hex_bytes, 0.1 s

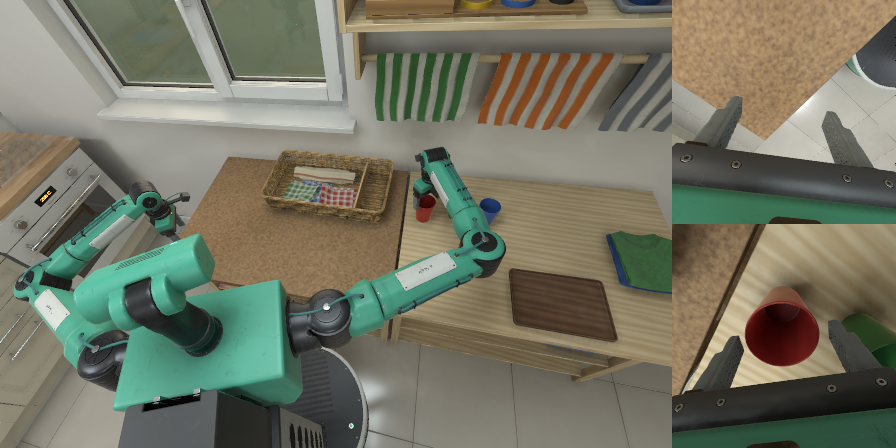R 242 933 761, 0 100 0, 87 0 49, 89. L -655 854 627, 0 100 1, 31 1 -95, 84. Base. Camera 1038, -9 80 59, 99 11 0

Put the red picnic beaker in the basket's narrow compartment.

80A7F58428008008003738008008008008008003C2800800800
